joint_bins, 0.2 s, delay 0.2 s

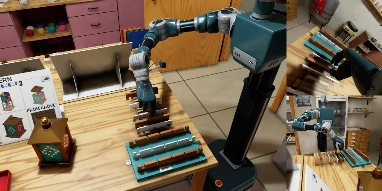R joints 72 43 -78 93 98 -59 -36, 548 -53 112, 0 0 -100, 20 98 0, 17, tips 15 32 124, 24 63 125, 6 64 125, -10 40 66, -21 39 59. Torso joints 744. Base. Camera 905 638 849, -33 -69 -64, -89 45 -3

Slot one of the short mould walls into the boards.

127 145 131 124 142 118 104 24 128 126 128 129 128 128 128 128 128 128 128 129 128 128 128 128 128 128 128
